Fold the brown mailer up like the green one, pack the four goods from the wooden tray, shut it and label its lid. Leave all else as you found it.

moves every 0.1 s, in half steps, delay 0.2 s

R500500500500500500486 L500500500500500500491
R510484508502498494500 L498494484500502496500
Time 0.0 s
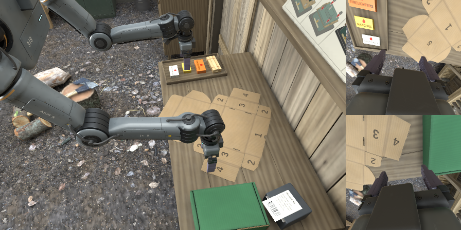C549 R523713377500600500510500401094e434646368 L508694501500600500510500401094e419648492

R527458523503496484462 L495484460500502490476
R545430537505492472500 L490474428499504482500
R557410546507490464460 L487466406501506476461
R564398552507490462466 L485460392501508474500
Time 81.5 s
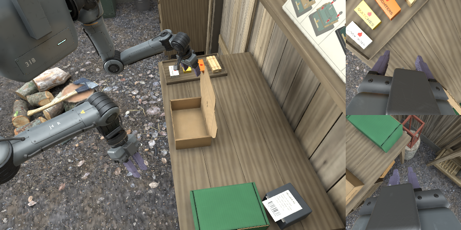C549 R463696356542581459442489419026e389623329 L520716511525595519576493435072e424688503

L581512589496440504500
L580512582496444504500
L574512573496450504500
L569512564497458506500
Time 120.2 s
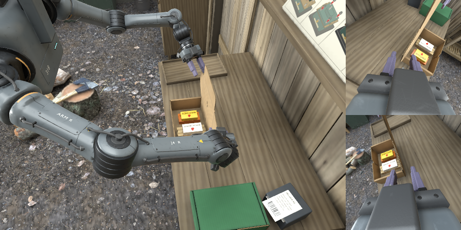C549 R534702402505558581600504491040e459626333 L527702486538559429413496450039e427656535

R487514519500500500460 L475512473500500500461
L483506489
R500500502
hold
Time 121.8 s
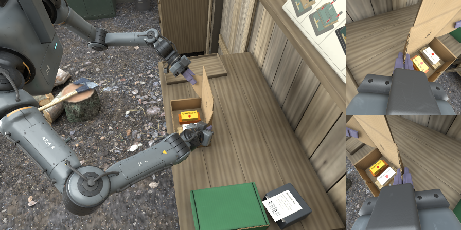C549 R527706409550556566580498440007e441639316 L520706477569556454444502417006e402675531

R485504521506564494500e493550532 L493504484498446494500
R489504523506562494500e500558554 L493502482498448494500e477528425
R489502523506562496500e511560574 L495502484498448494500e492524406
R491504522506564496500e528550597 L495502482496446494500
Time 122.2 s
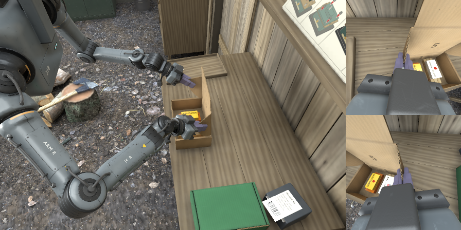C549 R523706412578552534542497409007e436649318 L518707473584552485482501402006e389684519

R489508521508556490500e547528608 L493506484496452490500
R481516515507532476500e548506592 L484512491499472476500
R472522505506510464500e529508573 L474518495504492462500
R468528497504498454500e497534564 L466526497506502454500
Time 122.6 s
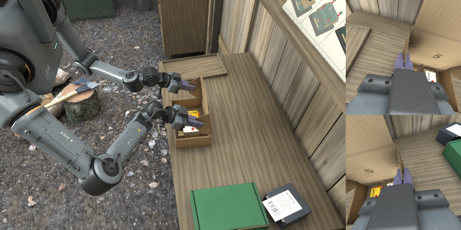C549 R520708416591542500499502400007e444658341 L516708470589542516519498402006e389687499

R470534497502494448500e458564558 L468532499508506450500
R472534497502492448500e426580551 L470532499508508450513
R478522497501494466500e437558531 L480518499505506466500
L492504498
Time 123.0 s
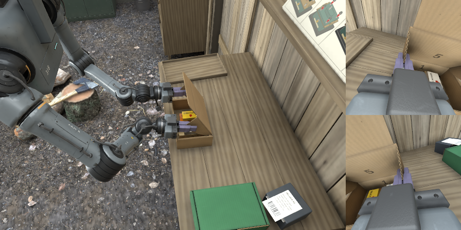C549 R515713415599510503503503400007e441665350 L510714470598510515515497401006e383688501

R500502500500500498500
hold
hold
R498500502 L496500498
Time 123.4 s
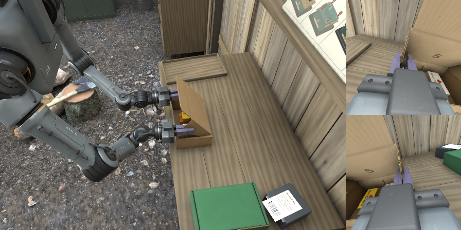C549 R513715415600500504504503400007e433673354 L508715470599500513513496401019e382688501

L462500494
L421498487504502498540
L415484476530518489540
L434464465557538476540
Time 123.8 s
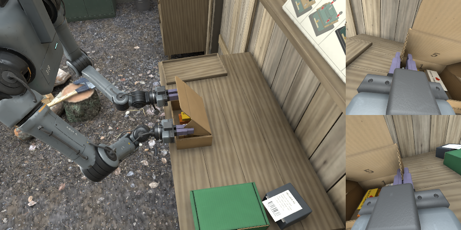C549 R513715415600500505505503400007e433673354 L503715469599500513513497401019e379689502

L454446462569546467540
L462436460571548465540e531458619
L470428457568548461532e549448620
L478424459566548459500e561438611
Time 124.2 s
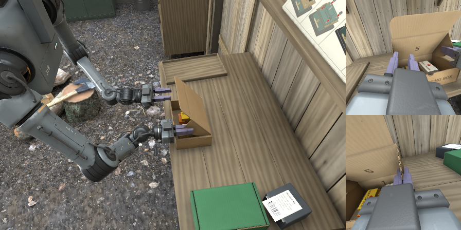C549 R513715415600500505505503400007e433673354 L488706461597483482490537408036e373685518

L488420458566548455500
L494418460564548453500
L502420460560550453500
L508424460558550453500
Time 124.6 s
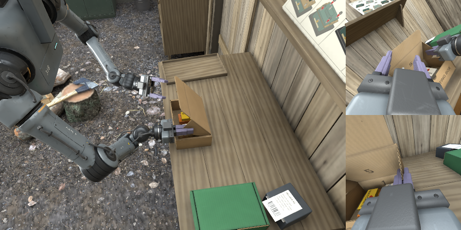C549 R512715415600500505505503400007e433673354 L484690452576475440481581444061e385672542

L516428461558552449500
L522436463558554449500
L530446465556554450500
L537456466554554450500
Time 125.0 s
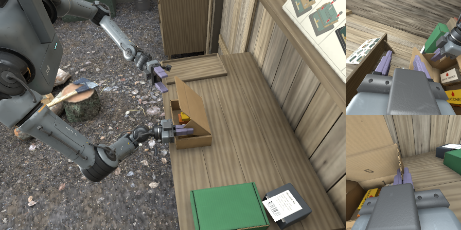C549 R512715415600500505505503400007e433673354 L486674443539488409502599488061e403654555

L543470466552556450500
L547484468552558450500
L551502470548556452500e626380406
L553516472546554456500e611378383
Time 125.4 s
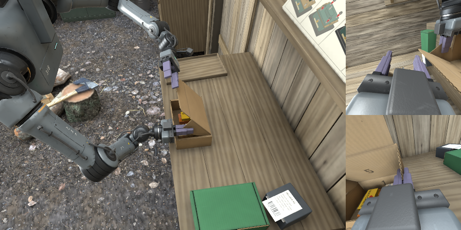C549 R512715415600500505505503400007e433673354 L494666435500519402541590517061e428634551

L553530474544550458500e592390366
L551540476540544462500
L547548480535540466500
L543552484531534471500
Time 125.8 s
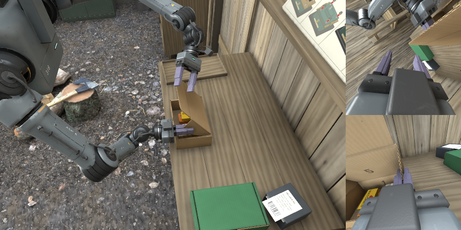C549 R513715415600500505505503400007e433673354 L505671429476554419575563520061e452609527

L537552486525528475500
L531548487521524479500
L520530491513514487500
hold
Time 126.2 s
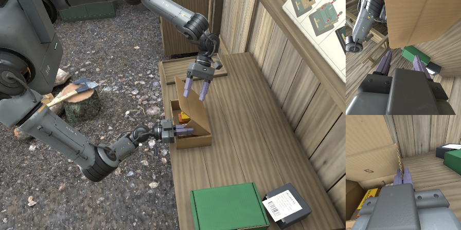C549 R513715415600500505505503400007e433673354 L514682426471575440590543510061e459601498

hold
L500502500500500500500
hold
hold
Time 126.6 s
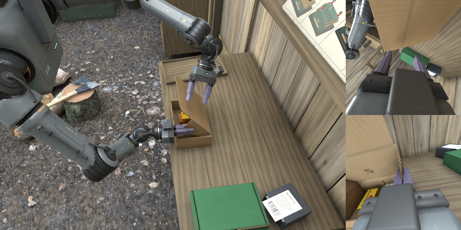C549 R513715415600500505505503400007e433673354 L516684425472578444592539508061e459602490

hold
hold
hold
R500498502
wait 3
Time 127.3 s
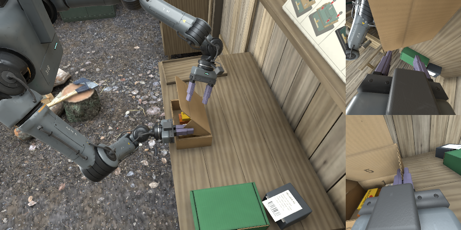C549 R513715415600500505505503400007e433673354 L516684425472578444592539508061e459603490

L490508500
R500500500500500498516 L480514501500500498500
L478516499500502498500
L480514499500502498500
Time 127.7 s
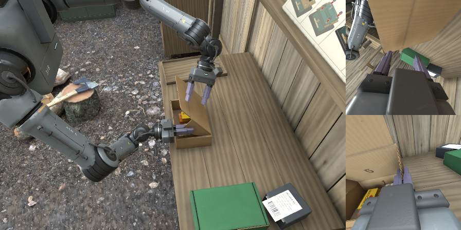C549 R513715415600501505505503400007e433673354 L514685425472578444592539508061e459602491

L488510499
R492500500
R456500500498498500500e455524480
R424500495488492497500e420538457
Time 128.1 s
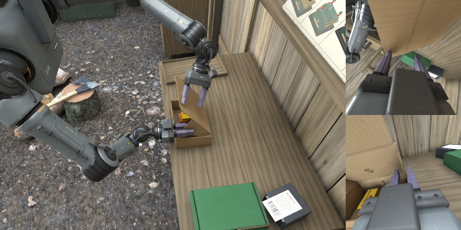C549 R513715415600500505505503400023e433673354 L511688425472578444592538507061e459602495

R435500489461476488500e427518429
R471494487435458479500e458486406
R495492486423450475500e499456396
R494496490419448475500e532432401
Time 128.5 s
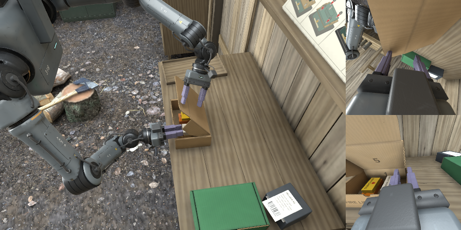C549 R500715414598497518517482403023e421677345 L510688425472578444592538507061e459602495

R490502490419448475500e544416410
R491504486419448475500e544406418
R491506484419448477500e543400426
R489506482419448477500e537396434
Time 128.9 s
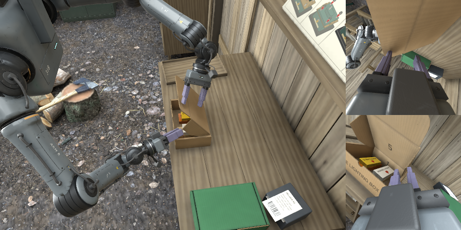C549 R499714412584502554539428442023e425665325 L511688425472578444592538507061e459602495

R489508480419448477500e534396446
R491512484423450479500
R508524504443462484500
R521536525466478491500
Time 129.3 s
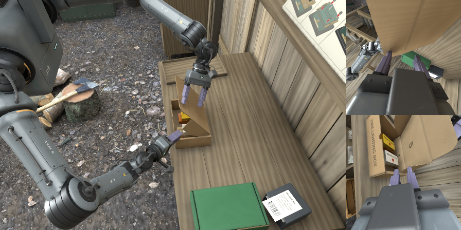C549 R497716408561529573534406509023e433643311 L511688425472578444592538507061e459602495

R517532525484490497500 L498500502
R506524510 L496502502502500498500
R500524498 L490508498501500488500
R498524500500500500500 L482512497501500476500
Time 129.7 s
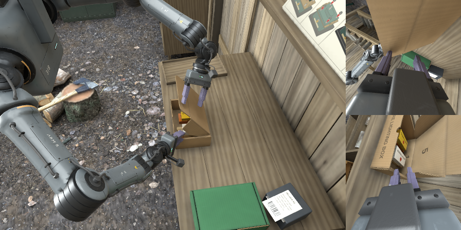C549 R500722412553542574525409534023e440638313 L511688425472578445592538507061e459602495

R498522500 L476514499503500470500
L472518499503500470500
L472522499502500464500
L474526501504500456500
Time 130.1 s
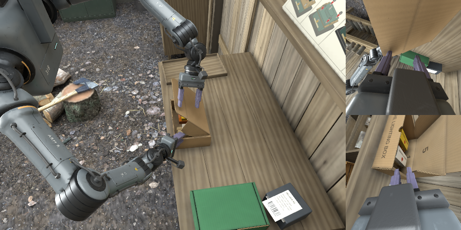C549 R500724412552541575524409533020e440640314 L507690424487583446598520508061e458598503

L478530501504500456500
R500518500 L484536503504500460500
L494536502504500464500e497528520
L504534504503500472500e499536514
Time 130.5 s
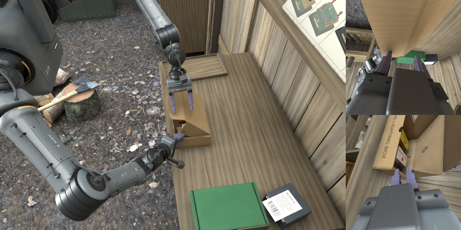C549 R500724412552541575524409533019e440640314 L502696424514584448599489508061e456596513

L514536503501502486500e502538500
L520536505502500498500
L522532505500500510500
L522530505499500520500
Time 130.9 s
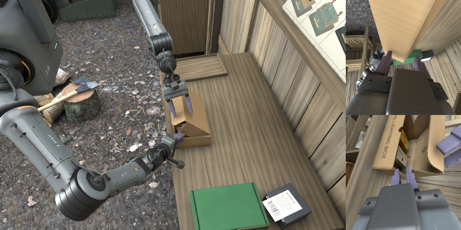C549 R500724412552541575524409533019e440640314 L503702424527581448596473508061e456602516

L524528505499500526500
L524524505499500528500
L516516505501500520500
hold
